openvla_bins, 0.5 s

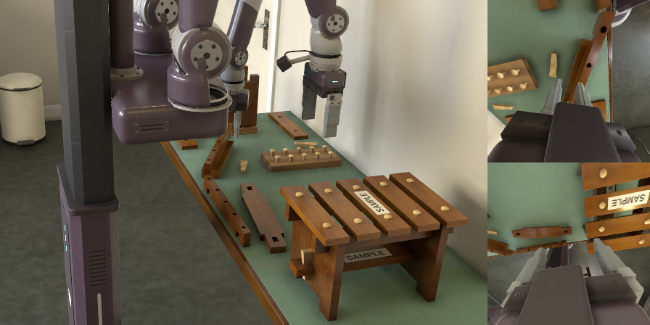R 161 -86 1458, -5 90 42, 34 41 -84, 94. L -40 -88 1922, -5 90 42, -99 -9 7, 29. Base. Camera 842, 5 -91 -42

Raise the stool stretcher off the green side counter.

128 129 127 128 128 128 255 159 175 40 130 100 116 204 128 128 128
